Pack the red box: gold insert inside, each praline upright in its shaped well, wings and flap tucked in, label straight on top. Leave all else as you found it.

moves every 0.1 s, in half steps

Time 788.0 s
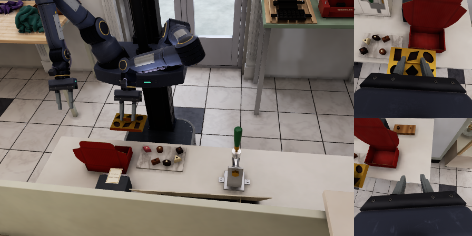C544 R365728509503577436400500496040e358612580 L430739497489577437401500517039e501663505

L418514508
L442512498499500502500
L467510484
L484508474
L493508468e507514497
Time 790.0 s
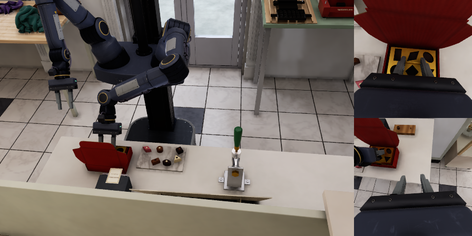C544 R365728509503577436400500496040e358612580 L411757465490576436401500515039e488678501

L500546500
L502534501
L502524501
L502516501500500500516
L502510501
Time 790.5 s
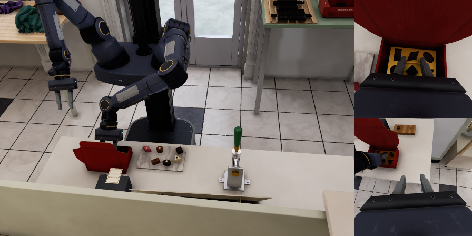C544 R365728509503577436400500496040e358612580 L411765465490576436401500515039e487684501

hold
hold
hold
hold
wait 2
L503476510
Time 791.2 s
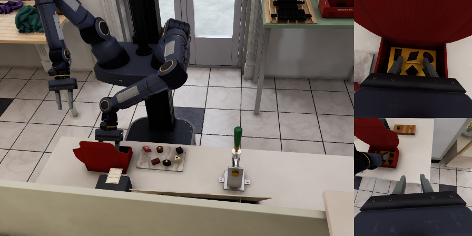C544 R365728509503577436400500496040e358612580 L411765465490577436401500515055e487684501

L505452521
L508438537
L510438551500502500496
L517442562500504500500
L530448561500510500496
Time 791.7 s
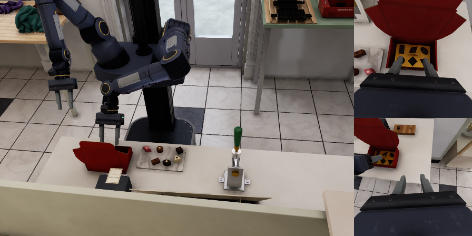C544 R365728509503577436400500496040e358612580 L414750477488576437402499518055e490674502

L563466533500526500500
L594484496501544498496e642466526
L617498471501554498496e671464547
L622502467500558500500
L617502468500558500496
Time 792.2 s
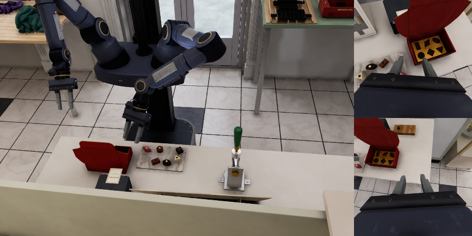C544 R365728509503577436400500496040e358612580 L437747475467577445415500553051e524663511

L609504472503556500500
L592502475502546501496
L570498479499534502500
L554498483499528502496
L552496483499526502500e426438503
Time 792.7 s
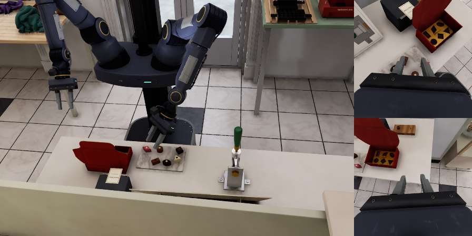C544 R365728509503577436400500496040e358612580 L460747468447576463443500582043e526641523

L551496485500526500496e456470500
L554504487501526498500e477494494
L547508487501524498496
L524516490500516500500
L500520493500508500496
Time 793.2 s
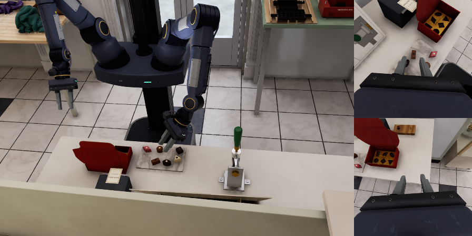C544 R365728509503577436400500496040e358612580 L470750464441576474459500591031e520639521

L486522495
L484520496
L490512497
hold
hold
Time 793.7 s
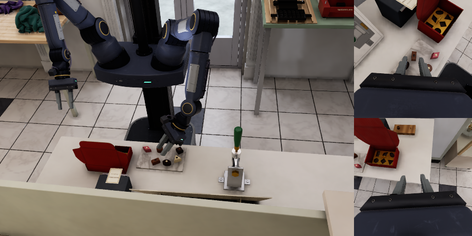C544 R365728509503577436400500496040e358612580 L468753463441577474460500592031e519643518

L482516497500500500497
L466534493500502500497
L460542491
L469538492
L482534494
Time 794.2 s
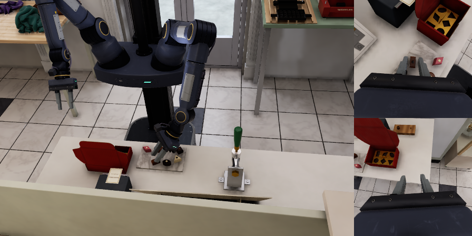C544 R365728509503577436400500496040e358612580 L460762461441577475461500592028e516650513

L493528500500500500496
L499516502
L500504503500500500496
hold
L502498501500500500496
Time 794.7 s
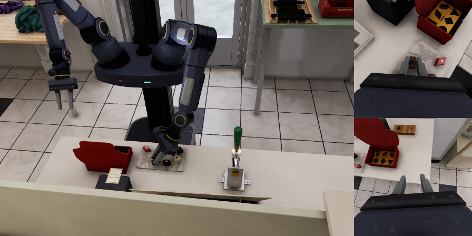C544 R365728509503577436400500496040e358612580 L460765461441577475461500592018e516654511

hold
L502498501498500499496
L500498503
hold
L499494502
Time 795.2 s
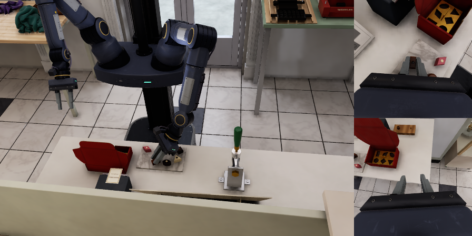C544 R365728509503577436400500496040e358612580 L460765461441577475461500592017e516654512

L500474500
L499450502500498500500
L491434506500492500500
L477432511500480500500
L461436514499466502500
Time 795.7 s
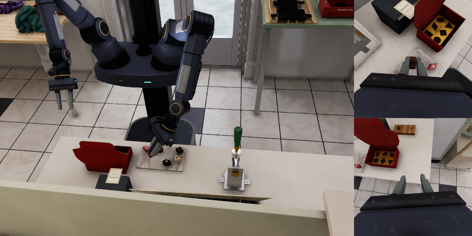C544 R365728509503577436400500496040e358612580 L457752462444577469452500588018e514643516

L447442519499454502500
L441454527503448500500e551514512
L438468532501446498500e530538489
L429480530498444499500e481536469
L422494530497440500500e433538452
